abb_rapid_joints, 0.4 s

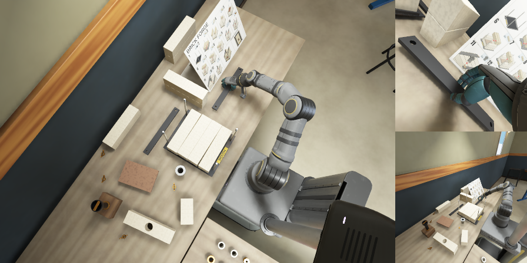R joints 84 55 36 92 12 22 -76, 412 -354 26, 0 0 -100, 100 -1 0, 24, tips 14 23 105, 18 60 105, 4 60 105. Torso joints 581. Base. Camera 257 235 1243, 14 -23 -96, -86 -51 0
MoveAbsJ [83.6,55.2,36.1,92.4,12.2,21.7,-75.8], vmax, fine, tool0;
g_MoveTo 24.5;
Set_thumb [13.8,22.8,104.6];
Set_index [18.0,59.7,105.2];
Set_middle [3.8,60.1,105.2];
Set_torso [580.6];
Set_base [0.0,0.0,0.0];

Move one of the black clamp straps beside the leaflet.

MoveAbsJ [83.8,57.2,36.3,92.0,11.7,20.4,-77.2], vmax, fine, tool0;
g_MoveTo 9.5;
Set_thumb [15.9,45.9,96.5];
Set_index [17.5,45.6,101.2];
Set_middle [3.2,51.9,102.5];
